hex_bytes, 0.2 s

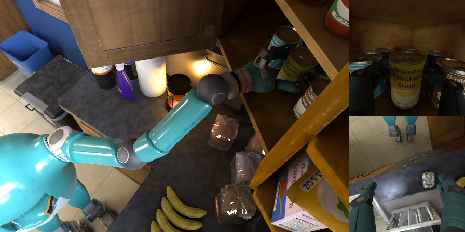R -323 851 -1, 0 100 0, 75 0 66, 126, tips 0 -75 146, 12 74 147, -12 74 147. L 314 443 422, 95 0 32, 32 1 -95, 61, tips 0 39 145, 12 -39 147, -12 -39 147. Camera 1025, 1 85 52, 100 -1 0

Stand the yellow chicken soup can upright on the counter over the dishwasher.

8008018008008008000008008008008008008008008008008168006EC7F27FE7FFA35800800800800800800800800800
